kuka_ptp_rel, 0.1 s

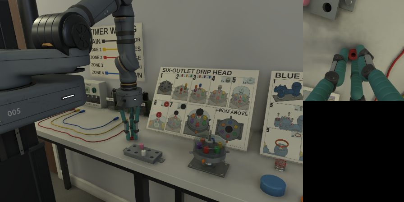R joints -45 -53 54 127 -3 0 -49, 129 391 15, 0 -1 -100, -49 -87 1, 19. Torso joints 825. Base. Camera 614 -211 388, -52 81 -28, 85 53 -4

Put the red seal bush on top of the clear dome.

PTP_REL {A1 1.31, A2 -1.62, A3 -2.24, A4 0.54, A5 1.25, A6 1.91, A7 -1.90}
GRIP(17.9)
SET_torso({t1 -1.6})
